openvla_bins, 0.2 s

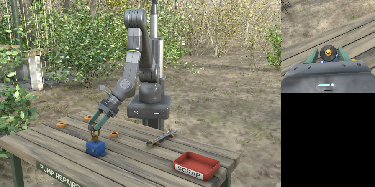R -206 137 1195, -63 76 -17, -49 -22 84, 66. Base. Camera 570, -1 -97 -25

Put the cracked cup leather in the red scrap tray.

128 128 128 128 128 128 113 128 128 128
